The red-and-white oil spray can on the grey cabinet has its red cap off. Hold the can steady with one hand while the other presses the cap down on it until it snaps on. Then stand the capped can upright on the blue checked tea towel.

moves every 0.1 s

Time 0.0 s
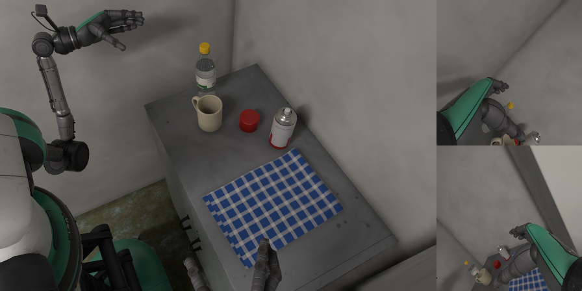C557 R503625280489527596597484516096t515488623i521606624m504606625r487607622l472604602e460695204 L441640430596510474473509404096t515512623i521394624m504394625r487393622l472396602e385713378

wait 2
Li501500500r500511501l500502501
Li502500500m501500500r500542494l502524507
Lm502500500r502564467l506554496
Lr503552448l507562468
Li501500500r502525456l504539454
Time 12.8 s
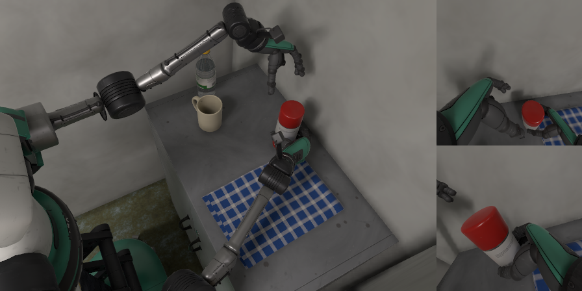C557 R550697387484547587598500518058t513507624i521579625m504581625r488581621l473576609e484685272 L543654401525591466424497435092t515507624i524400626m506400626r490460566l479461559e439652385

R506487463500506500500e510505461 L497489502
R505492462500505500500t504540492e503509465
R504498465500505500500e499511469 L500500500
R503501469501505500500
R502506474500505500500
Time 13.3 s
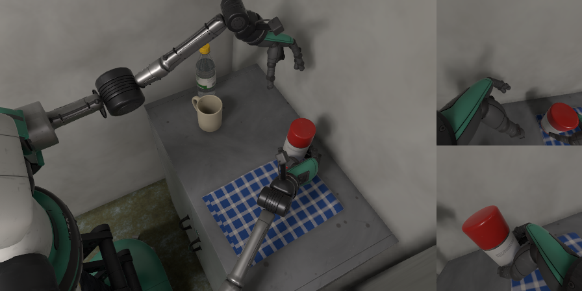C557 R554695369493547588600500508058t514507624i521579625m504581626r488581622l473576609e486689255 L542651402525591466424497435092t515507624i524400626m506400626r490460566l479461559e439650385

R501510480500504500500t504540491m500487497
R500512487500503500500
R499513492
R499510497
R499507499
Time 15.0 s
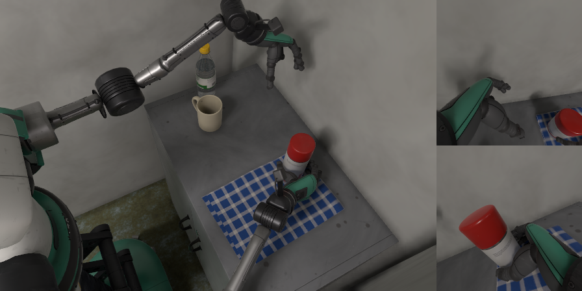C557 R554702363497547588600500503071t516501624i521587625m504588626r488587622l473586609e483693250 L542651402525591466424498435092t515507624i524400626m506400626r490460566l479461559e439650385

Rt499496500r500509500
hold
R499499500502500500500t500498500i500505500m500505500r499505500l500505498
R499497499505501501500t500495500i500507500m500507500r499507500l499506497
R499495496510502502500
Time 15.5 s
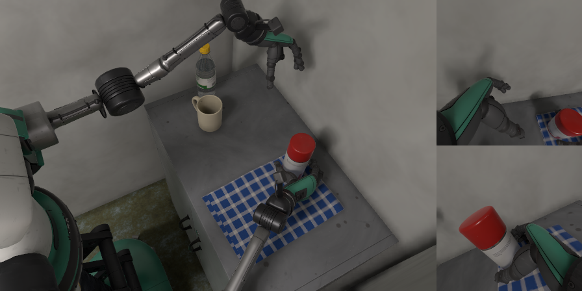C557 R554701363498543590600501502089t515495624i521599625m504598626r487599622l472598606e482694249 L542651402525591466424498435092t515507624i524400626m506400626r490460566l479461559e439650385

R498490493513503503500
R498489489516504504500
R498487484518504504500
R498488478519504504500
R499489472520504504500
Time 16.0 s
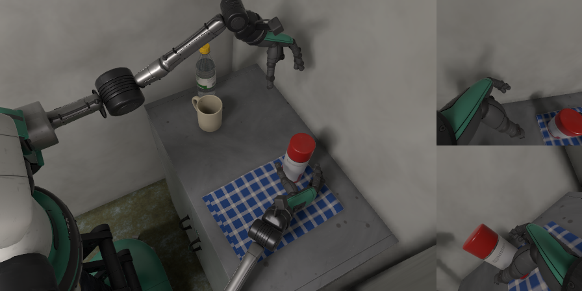C557 R553694355502514599600508497092t515493624i521600625m504600626r487600622l473597606e476701244 L542651402525591466424497435092t515507624i524400626m506400626r490460566l479461559e439650385

R500490469519504504500
R500492467518504504500
R500492470516503504500e482511487
R499493476513502503500e484509491
R500494484509502502500
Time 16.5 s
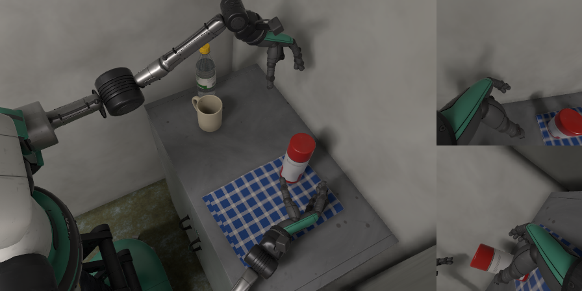C557 R553689340508487599599515494092t515493624i521600625m504600626r487600622l473597606e466707237 L542651402525591466424498435092t515507624i524400626m506400626r490460566l479461559e439650385

hold
hold
hold
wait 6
R499499499
hold
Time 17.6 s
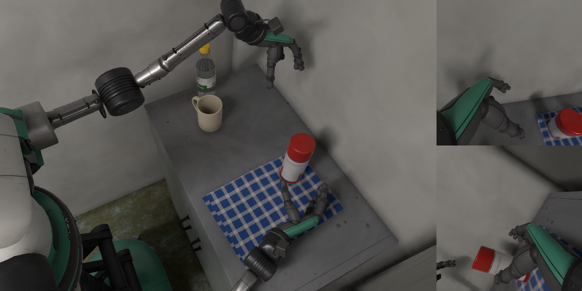C557 R554689340508485599599516494092t515493624i521600625m504600626r487600622l473597606e465708236 L542651402525591466424498435092t515507624i524400626m506400626r490460566l479461559e439650385

hold
R500500500
hold
hold
hold
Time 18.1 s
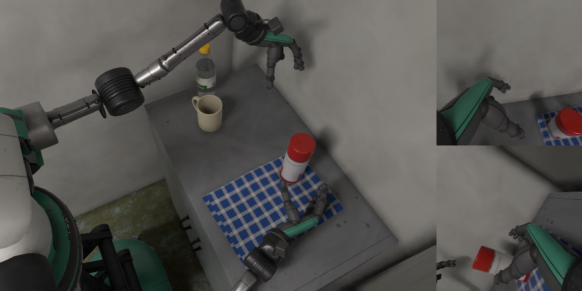C557 R553689339509485599599516494092t515493624i521600625m504600626r487600622l473597606e465708236 L542651402525591466424498435092t515507624i524400626m506400626r490460566l479461559e439650385

done
